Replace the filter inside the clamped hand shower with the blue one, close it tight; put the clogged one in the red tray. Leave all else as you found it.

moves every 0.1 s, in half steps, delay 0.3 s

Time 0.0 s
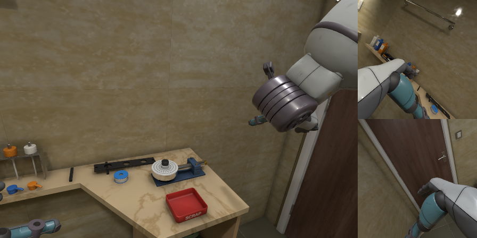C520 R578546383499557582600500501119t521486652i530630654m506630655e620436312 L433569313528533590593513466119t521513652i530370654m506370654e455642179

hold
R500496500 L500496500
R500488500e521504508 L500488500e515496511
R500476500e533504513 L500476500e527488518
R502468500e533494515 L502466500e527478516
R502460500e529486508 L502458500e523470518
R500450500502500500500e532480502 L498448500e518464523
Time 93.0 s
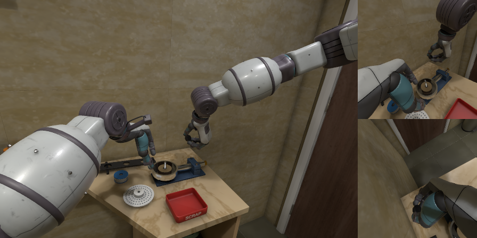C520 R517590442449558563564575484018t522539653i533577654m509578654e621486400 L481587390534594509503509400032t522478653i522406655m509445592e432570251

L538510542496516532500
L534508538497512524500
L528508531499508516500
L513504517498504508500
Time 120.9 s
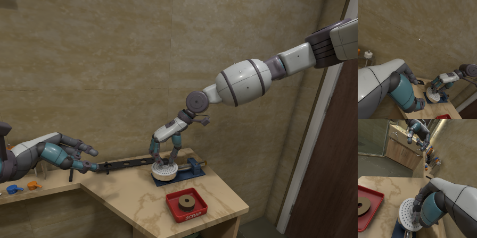C520 R493597404501600500402501482018t522539653i533577654m509577653e614486401 L444571357578550538542503409029t522476653i522408655m508446593e424565200

R500500500500542502500
R500498500502548500500
R500498500502550500500t501519494i499492497m500493497
R500498502502550500500t501521494i499491497m500491497
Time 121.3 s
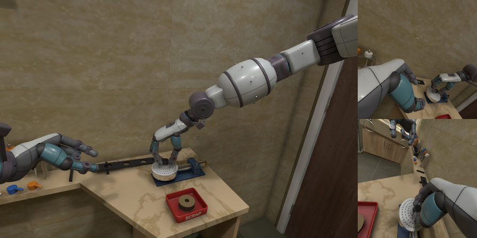C520 R492597403501600499400501510018t521539653i533577654m509577653e616484401 L444571357578550538542503409029t522476653i522408655m508446593e424565200

R500498500502562500500e506548490
R498498500502578502500
R498498502502590502500t502520493i498490497e466552498
R498496502502598500500
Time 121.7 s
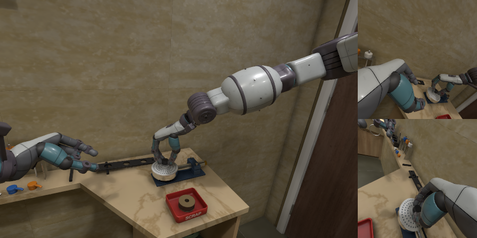C520 R492597403501600499415501552018t521539653i533577654m509578654e621498398 L444571357578550538542503409029t522476653i522408655m508446593e424565200

R498496502502606498500e418552504
R498496502502608498500
R498494502502604498500e400548499
R498494500502590498500
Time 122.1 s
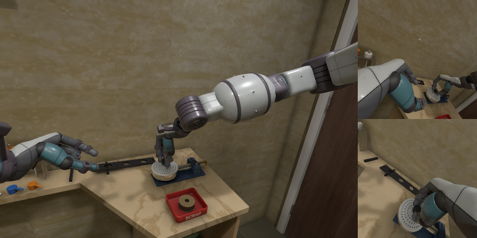C520 R492597403499600499470501595018t521539653i533577654m509578654e611510398 L444571357578550538542503409029t522476653i522408655m508446593e424565200

R500494500502568496500
R500494500500536496500
hold
hold
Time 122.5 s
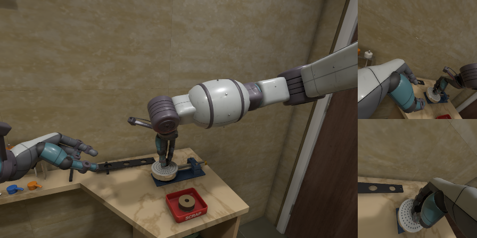C520 R492597404499600500535500594018t520538653i533576654m509577654e594520396 L444571358578550538542503409029t522476653i522408655m508446593e424565200

Rt503520494i499492497m500492496
R502496498500496500500t501509498i499496499m500496499
R502496498500494500500t500499500i499500500m499500500
R500496500500492500500i500501500m500501500
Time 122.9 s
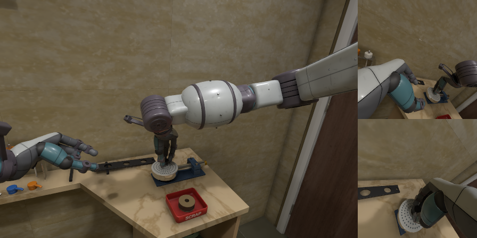C520 R492597404500600500540500592018t520538653i533576654m509578654e592521396 L444571358578550538542503409029t522476653i522408655m508446593e424565200

R500498498500478498500e514480507
R502500498500456498500t500500499i500501500m500501500
R502500498498426500500t500499500i500502500m500502500
R504500500498402500500t500496500i500505500m500505500e592448507
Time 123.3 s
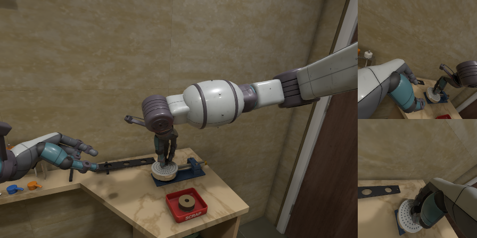C520 R492596404500600501531500595022t520536653i533578654m509579655e594519397 L444571358578550538542503409029t522476653i522408655m508446593e424565200

R504500500498390502500t500495500m500506499
R504500500498390502500t501497500m500503500e596440497
R504498500498396502500i500502500
R502498500498404502500e556442497
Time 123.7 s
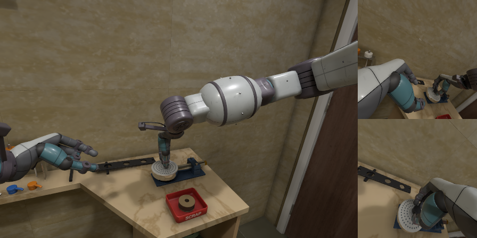C520 R492597404501600500467500594030t520533653i533582654m509584654e610509398 L444572357578550538542503409029t522476653i522408655m508446593e424565200

R502502500496418502500
R500498502496434502500
R500498502496444502500
R500498502496448502500e481442515
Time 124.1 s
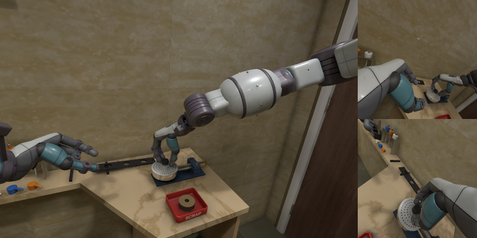C520 R493597403502600501417501556032t521531653i533584654m509585655e620500398 L444571357578550538542503409029t522476653i522408655m508446593e424565200

R498498500498450502500
R498500502498456500500
R498498504498462500500
R498498504498464500500e484492503
